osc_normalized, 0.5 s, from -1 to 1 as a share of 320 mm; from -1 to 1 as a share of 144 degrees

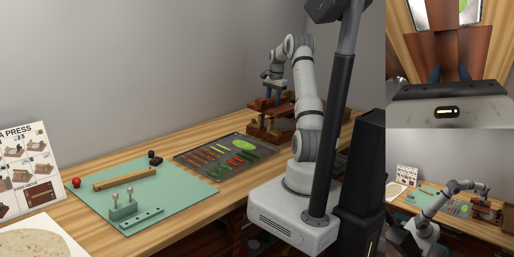R 540 -433 192, 0 1 -100, 100 0 0, 40. Base. Camera -612 1223 890, 66 -64 -40, -69 -73 4

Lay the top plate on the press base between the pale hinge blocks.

[0.025, -0.221, -0.113, 0.000, 0.000, 0.000, 0.46, 0.000, 0.000, 0.000]
